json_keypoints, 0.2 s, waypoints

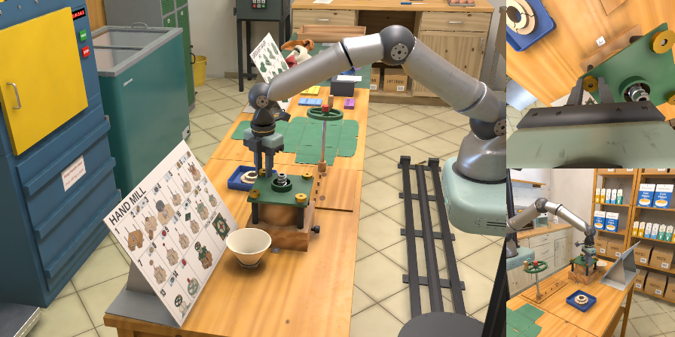R 658 177 158, 0 1 -100, -88 48 1, 27. Base. Camera 382 1473 851, 20 -87 -46, -98 -22 -2
{"arm": {"points": [658.0, 175.7, 278.3, 678.1, 165.2, 158.2, 637.1, 187.9, 158.5]}, "base": [0.0, 0.0, 0.000]}

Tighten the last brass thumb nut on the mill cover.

{"arm": {"points": [658.0, 174.4, 278.3, 662.8, 167.0, 158.2, 651.2, 183.5, 158.4]}, "base": [0.0, -0.1, 0.000]}
